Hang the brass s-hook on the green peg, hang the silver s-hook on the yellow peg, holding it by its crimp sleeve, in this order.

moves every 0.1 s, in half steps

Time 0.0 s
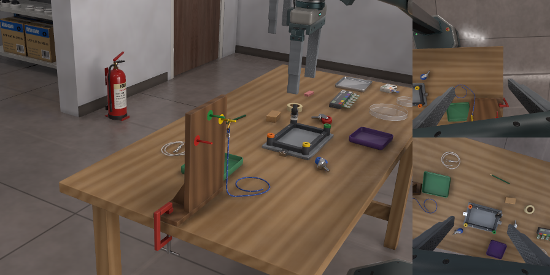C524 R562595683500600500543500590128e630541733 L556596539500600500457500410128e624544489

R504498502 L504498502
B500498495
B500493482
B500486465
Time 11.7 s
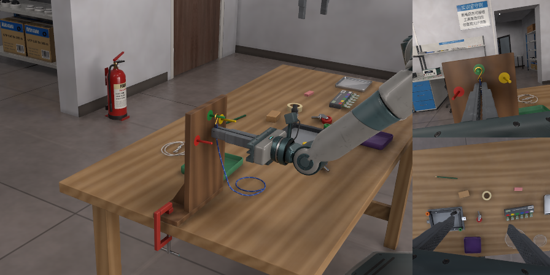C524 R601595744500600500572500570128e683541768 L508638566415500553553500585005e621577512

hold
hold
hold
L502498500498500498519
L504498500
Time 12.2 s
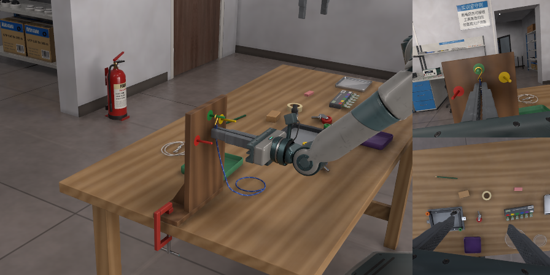C524 R602595744500600500572500570128e683541768 L508638566415500553553500585014e621577512

L513498494
L527498487
L543496475
L555496467e533486492
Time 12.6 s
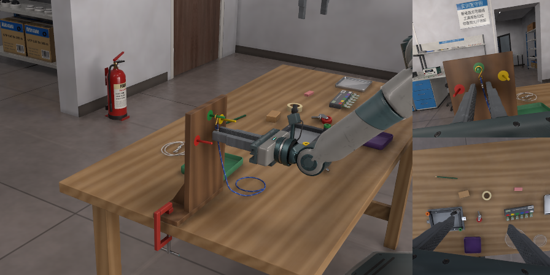C524 R601595744500600500572500570128e683541768 L510639565415501553553500585024e623575512

L547496472e529490493
Le516496496
hold
hold
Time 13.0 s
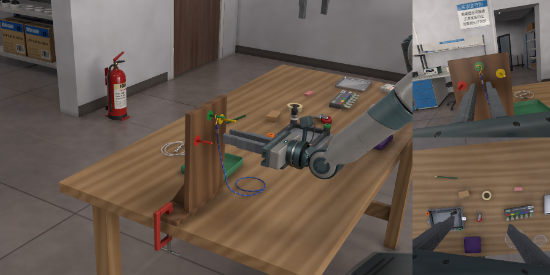C524 R602595744500600500572500569128e683541768 L516639561415501553553500585024e628574511

hold
hold
hold
L504496500
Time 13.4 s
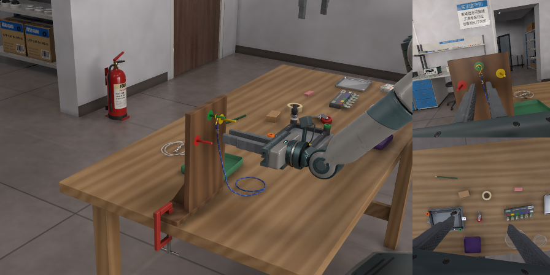C524 R602595744500600500572500570128e683541768 L516639561415501553553500585024e628574511

L504496500
L504496500
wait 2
L531504510515490490500
L559510525532480480500
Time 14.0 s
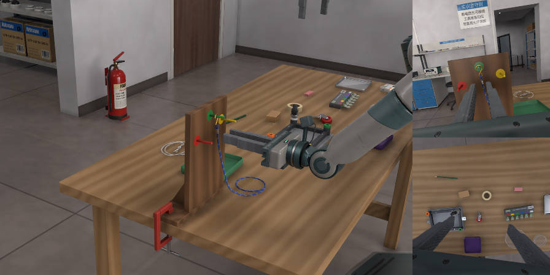C524 R601595744500600500572500570128e683541768 L517639561415501552552498585024e628574511

L578520547545472471500
L578526565550472464500
L568534583550474460500
L556540596547474456497
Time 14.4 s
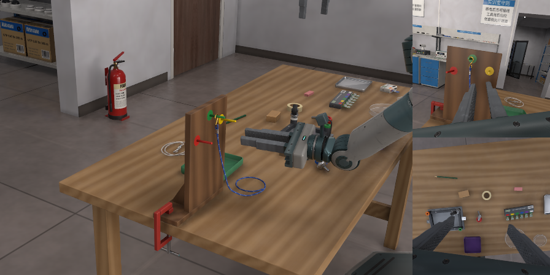C524 R602595744500600500572500569128e683541768 L529642570408505539535467588024e636576508

L539546612545476452497
L525548624538480449500
L503548629533482452500
L483548629525484455500
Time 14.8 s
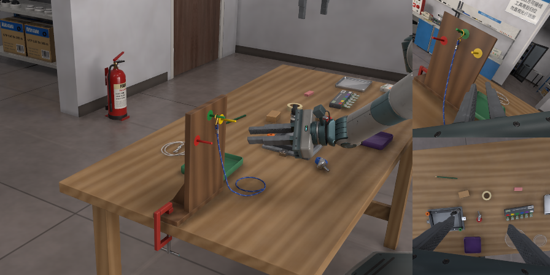C524 R602595744500600500572500570128e682541767 L533650589407522530512441580021e623579511

L460546625515484458500
L444542619507484461500
L431540613502484462500
L422538606498482462500
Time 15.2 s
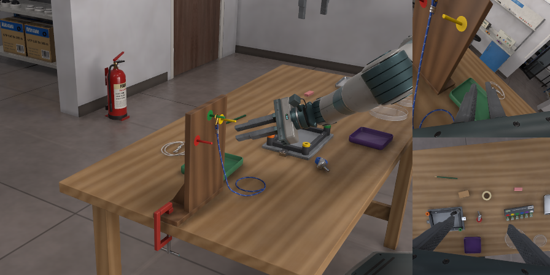C524 R601595744500600500572500570128e682541767 L524657609412541524491435576021e599585522

L417538602495480460500
L415538599493478457500
L415540597492478451500
L416540594492476447497
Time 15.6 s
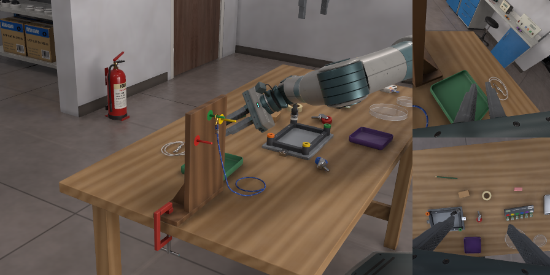C524 R602595744500600500572500570128e683541768 L509664625422561512467443576021e578594539

L422540592493474440500e392538640
L430540587495472438500
L437538582498470436500
L444536575503468437500
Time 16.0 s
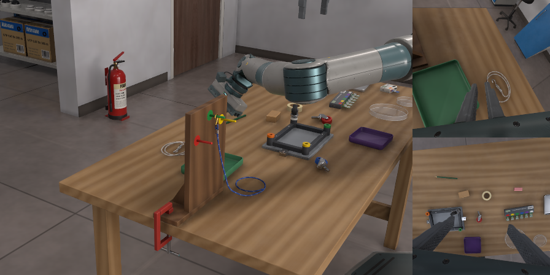C524 R601595744500600500572500570128e683541768 L498671638442582500443459571018e562600561

L450534570507466439500
L456532568511464440500
L459530563514460446500
L465530559516458450500
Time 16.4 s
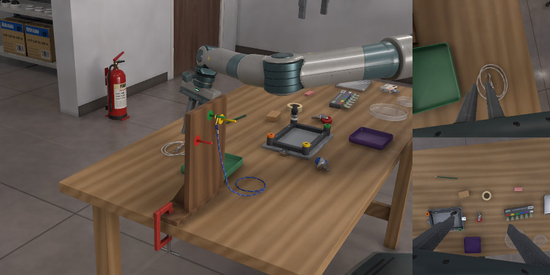C524 R602595744500600500572500570128e683540768 L488678651479598496417485554018e553603585

L468532552514460462500
L471534546509466473500
L479526531504476485500
hold
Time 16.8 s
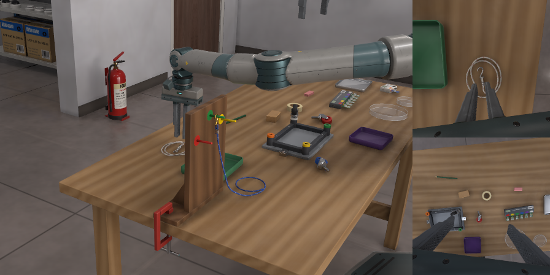C524 R601595744500600500572500570128e683540768 L483683659500600500407500536018e550607606

hold
hold
hold
hold
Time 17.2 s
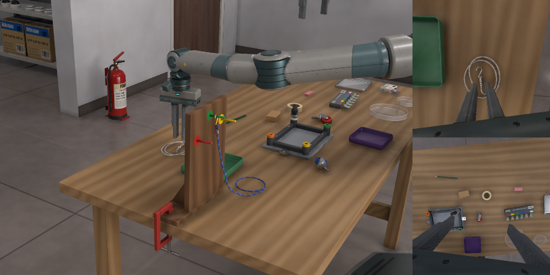C524 R602595744500600500572500570128e683540768 L482684659500600500406500534018e550607607

L504512502500502500500
L506526501
L506536501502504500500
L506538501
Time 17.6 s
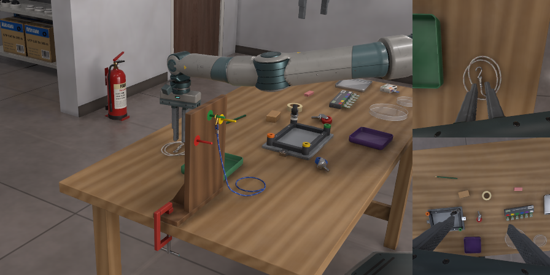C524 R602595744500600500572500570128e683540768 L482688660500600500406500535018e550609608

L506534501
L504528502
L504518500
hold
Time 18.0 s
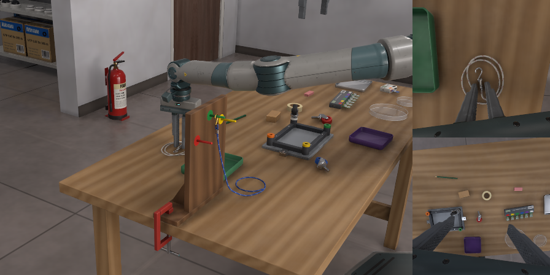C524 R602595744500600500572500570128e683540768 L482693660500600500407500536018e550612609

hold
L504498500500500502482
hold
hold
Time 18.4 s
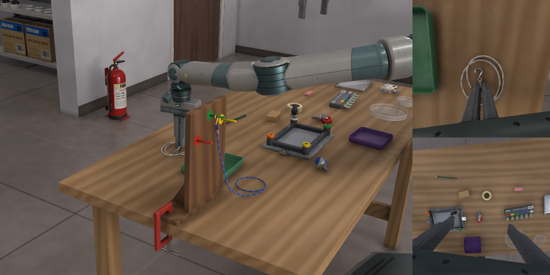C524 R602595744500600500572500570128e683540768 L482694660500600501407499536005e550612608

hold
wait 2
L504458496497508506500e498474486
L505418491494518515500
L506384483491526525500
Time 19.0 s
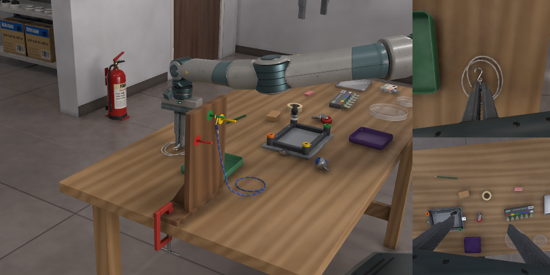C524 R601595744500600500572500570128e683541768 L482689659496600499408497539005e550608605

L513376476490532531500
L516378468487536540500
L522384461483538546500
L527394453482538550500
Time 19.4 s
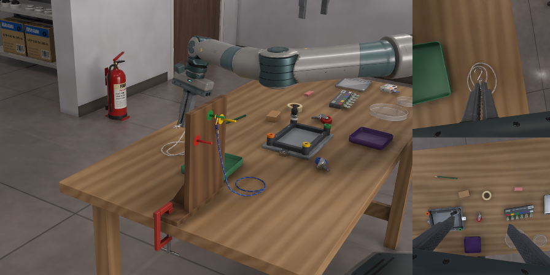C524 R602595744500600500572500570128e683541768 L484670655474597495420482557005e552600589

L534402448482538554500
L541412441486536556500
L549422436489534558500
L556434429493532559500
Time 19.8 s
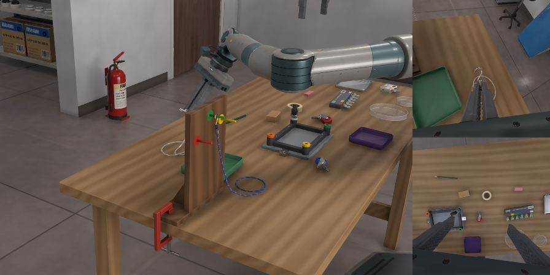C524 R602595744500600500572500570128e683541768 L490655645444583496442465574005e558596569

L564444424495532561500
L573456417497532563500
L582462414499530563500
L590472411501528560500
